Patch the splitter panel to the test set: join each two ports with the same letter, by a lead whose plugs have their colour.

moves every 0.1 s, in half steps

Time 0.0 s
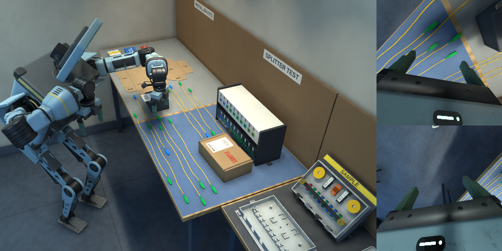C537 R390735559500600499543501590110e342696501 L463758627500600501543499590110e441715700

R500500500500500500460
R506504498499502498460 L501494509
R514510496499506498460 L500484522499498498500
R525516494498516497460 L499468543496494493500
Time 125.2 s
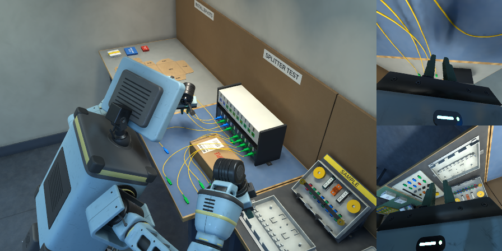C537 R550720426538592505489499599019e501710365 L495769637493589545401500483019e423719624

B500510495
B500514493
B500517491
B500520489
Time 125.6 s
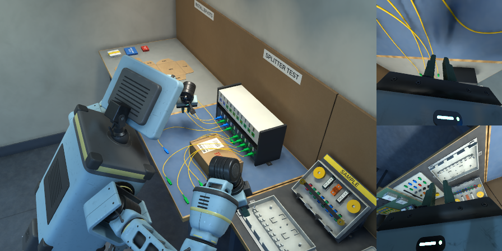C537 R547720429538592504491499600019e496710368 L496769640494589545401500486019e424719629

B500523487
B500526486
B500529485
B500531483
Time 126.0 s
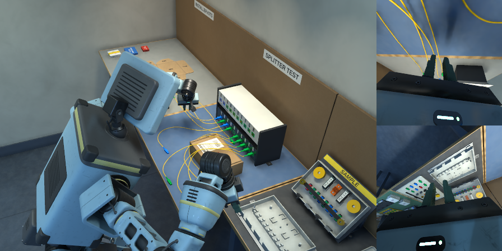C537 R541720432538592503494499600019e488710375 L498769645495589545401500489019e426719638

B500533482
B500535481
B500536480
B500537479
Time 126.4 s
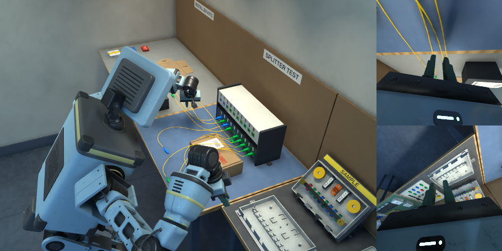C537 R531719439538592500501499600019e476710384 L502769655498589545400500495019e429719650

B500538479
B500539479
B500539479
B500539479
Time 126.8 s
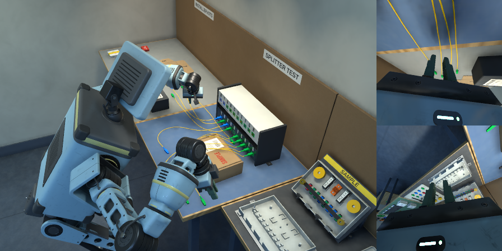C537 R522719447538592498507499600019e463710395 L507769664501589545400500502019e434719664

B500538479
B500537480
B500536481
B500534481
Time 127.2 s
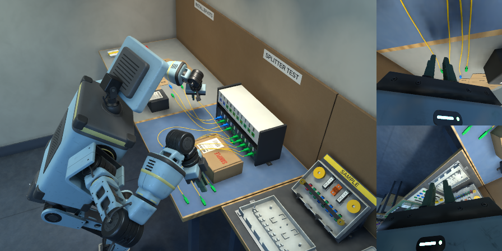C537 R514719455538592496513499599019e452710407 L512769672504589545400500508019e439719677

B500532482
B500530484
B500528485
B500525486
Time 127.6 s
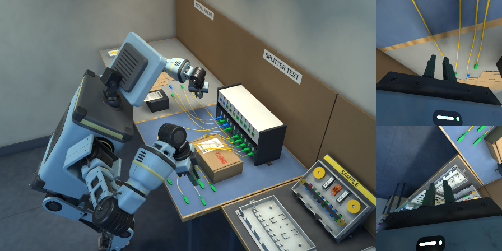C537 R507719462538592494518499598019e443710417 L517769679506589545401500513019e444719687

B500522488
B500519490
B500516491
B500513493
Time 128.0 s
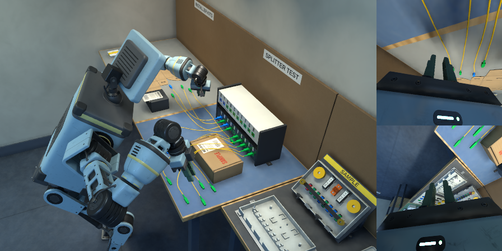C537 R503719466537592492522499598019e437710424 L520769683507589544401500516019e447719694

B500509495
B500505497
hold
hold
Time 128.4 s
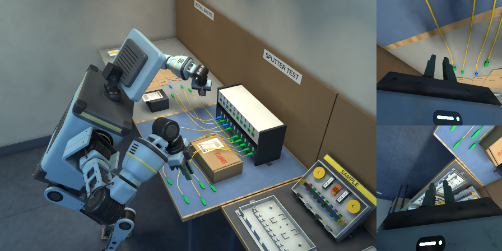C537 R502719468537592492523499597019e436710426 L521769684508589544402500517019e448719696

hold
hold
L493504514500496500500
L484506531500488500500
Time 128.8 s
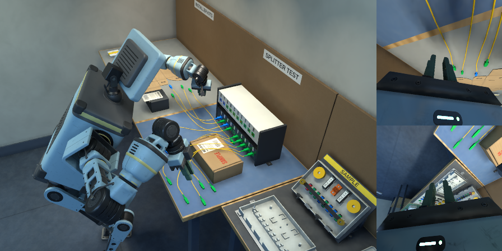C537 R502720467537592492523499597019e436710426 L520769685507589545401500516019e448719696

L473510555500478500500
L466514569500468500500
L461516580500462500500
L461516580500462500500
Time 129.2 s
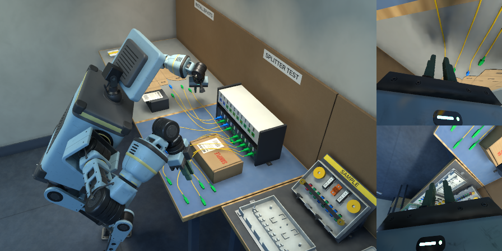C537 R502719468537592492523499597019e436710426 L514772699498589545400500494019e442721700

L461516580500462500500
L461514577501464502500
L467512567501468502500
L474510552500474500500
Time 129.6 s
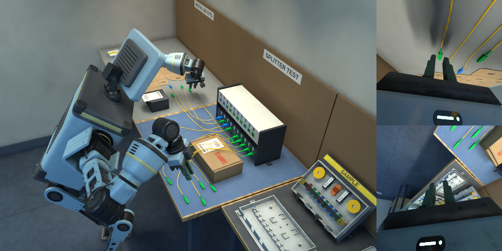C537 R502719468537592492523499597019e436710426 L506775715485589543405499468019e437723703

L484506534502486499500
L492502517502496499500
L497500507500500500500
L499500503
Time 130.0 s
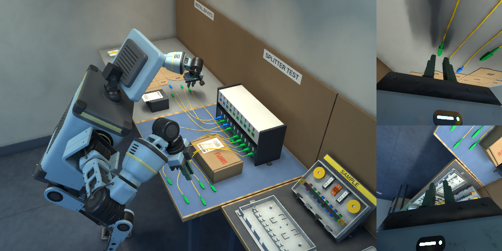C537 R502719468537592492523499597019e436710426 L503776720483589542408500462019e436723704

hold
hold
L500516500500498500500
L499532498500496500500
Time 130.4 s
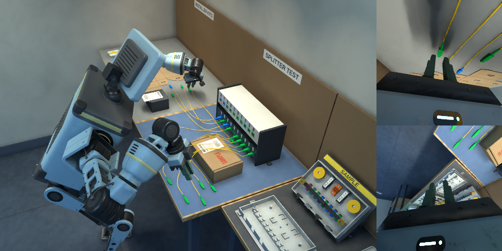C537 R502719467537592492523499597019e436710426 L503778720482589542408500461019e436724704

L497538499
L500532500e502504499
L500520500e502498499
L500508500
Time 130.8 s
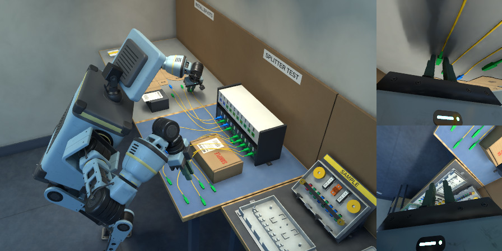C537 R502719468537592492523499597019e436710426 L503784720482589542408500460018e436725703

L500504500
hold
L500504500500500500481
hold
hold
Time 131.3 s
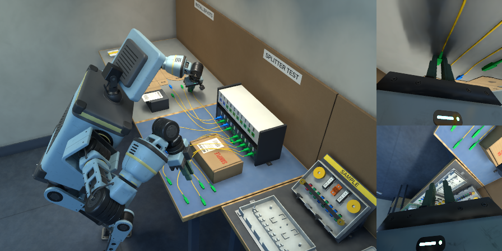C537 R502720467537592492523499597019e436710426 L503784720482589542408500460011e436725703

hold
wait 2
L498490504
L495476508
L488460522
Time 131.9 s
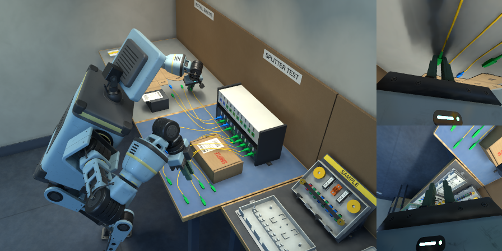C537 R502720468537592492523499597019e436710426 L502780721482589542408500460011e436724704

L480452536
L473450551
L472454556
L471458562
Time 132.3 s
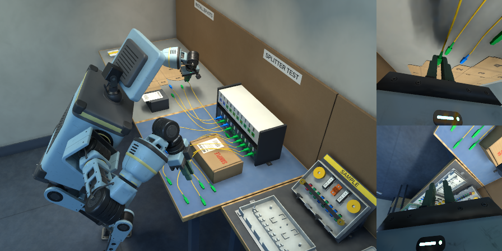C537 R502719468537592492523499597019e436710426 L497770732482589541408500460011e430722706

L469460563
L468460561
L468460561
L471460562
